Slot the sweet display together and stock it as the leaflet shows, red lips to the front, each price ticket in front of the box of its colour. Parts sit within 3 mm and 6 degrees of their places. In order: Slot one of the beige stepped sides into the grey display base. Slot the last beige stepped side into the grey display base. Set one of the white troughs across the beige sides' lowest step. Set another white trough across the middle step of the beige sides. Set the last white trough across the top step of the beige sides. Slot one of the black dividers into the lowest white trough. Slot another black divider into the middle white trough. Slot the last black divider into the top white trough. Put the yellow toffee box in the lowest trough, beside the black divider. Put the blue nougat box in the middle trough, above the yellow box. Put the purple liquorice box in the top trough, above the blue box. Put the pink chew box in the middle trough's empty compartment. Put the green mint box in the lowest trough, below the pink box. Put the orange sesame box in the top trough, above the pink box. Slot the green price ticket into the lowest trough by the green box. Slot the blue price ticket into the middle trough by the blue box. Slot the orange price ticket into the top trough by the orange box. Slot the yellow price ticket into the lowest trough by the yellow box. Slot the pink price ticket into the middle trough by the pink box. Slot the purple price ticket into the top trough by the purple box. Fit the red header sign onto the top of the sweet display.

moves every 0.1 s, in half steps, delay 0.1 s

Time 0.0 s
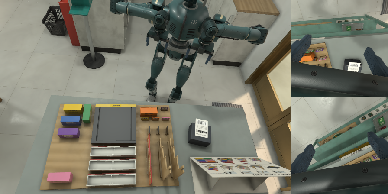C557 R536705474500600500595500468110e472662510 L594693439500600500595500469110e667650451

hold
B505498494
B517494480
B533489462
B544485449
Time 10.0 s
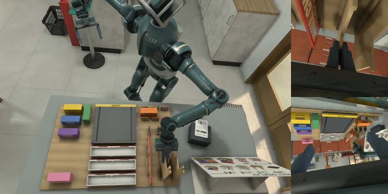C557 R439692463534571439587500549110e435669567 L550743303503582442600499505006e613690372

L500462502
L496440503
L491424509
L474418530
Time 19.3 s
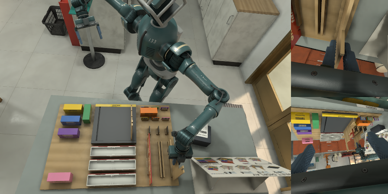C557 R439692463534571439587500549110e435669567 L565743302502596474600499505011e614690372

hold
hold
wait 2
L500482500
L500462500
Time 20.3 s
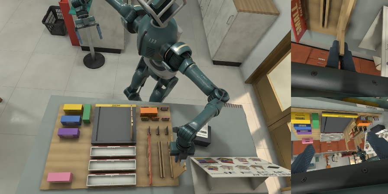C557 R439692462534571439587500549110e435669567 L564729303502596473600499505005e613689372

L428418533
L422420536
L420424536
L420426536
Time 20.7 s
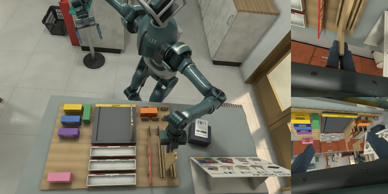C557 R439692462534571439587500549110e435669567 L549712309503596473600499505005e605684367

L420428536e447452483
L420428536
L418426536
L419428538
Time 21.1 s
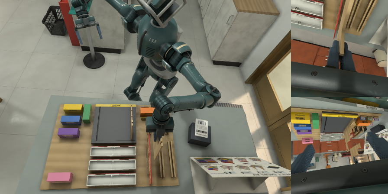C557 R439692462534571439587500549110e435669567 L532697317503596473600499505005e594674363

L419428538
L418430536500500502500e430436508
L417436538e432424520
L415450539e433426528
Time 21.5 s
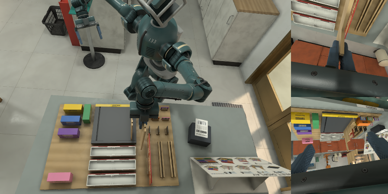C557 R439692462534571439587500549110e435669567 L515682324502596474600499506005e578663363

L415492539e440456519
R500500500 L416534536e448488505
L422566534e453510495
L424576533e453516495
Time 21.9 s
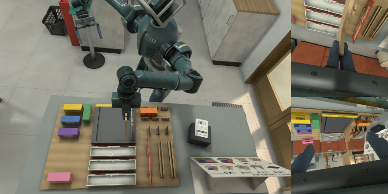C557 R439692463534571439587500549110e435669567 L497682332502596473600499506005e565653366

L424578533e451518497
L424578533
L426580533
L426580533
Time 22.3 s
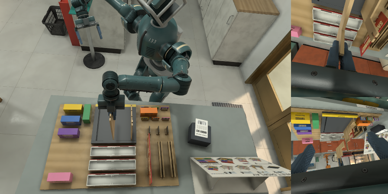C557 R439692463534571439587500549110e435669567 L481699339502596473600500506005e555657366

L426578533
L426578533
L432580532
L438580529
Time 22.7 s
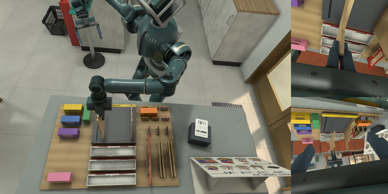C557 R439692463534571439587500549110e435669567 L465716346502596473600499505005e541663367

L449572524
L460562518
L477550509
L490538503
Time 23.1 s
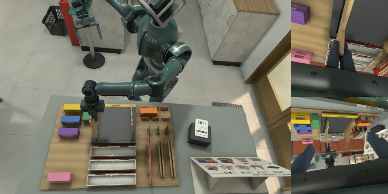C557 R439692463534571439587500549110e435669567 L455731351502596473600500505005e530670370

L500520500
hold
L500500500
hold
hold
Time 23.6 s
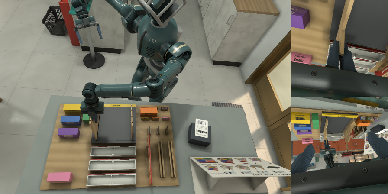C557 R439692463534571439587500549110e435669567 L455735351501596473600500505005e528672370

L502502500
L502504500
L502508498
L500508498
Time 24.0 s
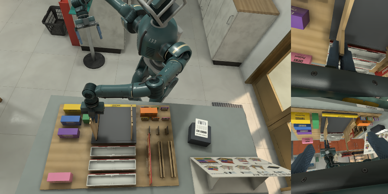C557 R439692463534571439587500549110e435669567 L455735351501596473600500505005e528673370

L500510500
L500508502
L500512500
L500514500
